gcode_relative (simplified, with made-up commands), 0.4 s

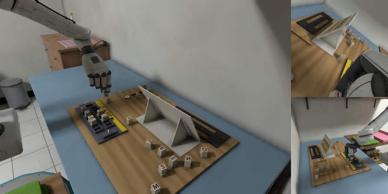R 584 -44 97, 1 0 -100, 5 -100 0, 7, tips 22 45 176, 23 82 178, 9 64 89, -15 60 80, -31 59 72. Base. Camera 295 -806 511, 51 71 -49, 81 -58 0

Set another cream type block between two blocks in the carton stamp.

G91 G1 X-37.8 Y-10.3 Z0.6 A0.1 B0.1 C-28.1 S0.0
